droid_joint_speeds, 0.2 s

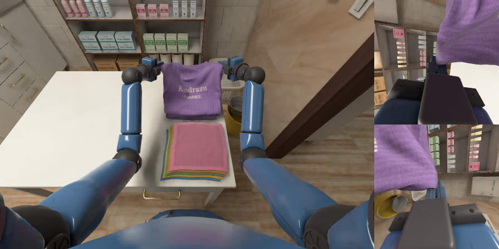R joints 5 34 90 29 -59 -116, 791 -181 1008, 87 35 -34, 32 13 94, 7. L joints -1 33 90 24 -57 -111, 790 131 1007, 87 -35 -34, -31 13 -94, 6. Torso joints 557. Base. Head 0 55. Camera 102 0 1472, 57 0 -82, 0 -100 0

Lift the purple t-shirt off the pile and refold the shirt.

[0.02, -0.12, 0.43, 0.00, -0.18, 0.14, 0.92, 0.00, -0.12, 0.44, -0.05, -0.22, 0.14, 0.93, 0.000, 0.000, 0.000, 0.00, 0.00, 0.00]
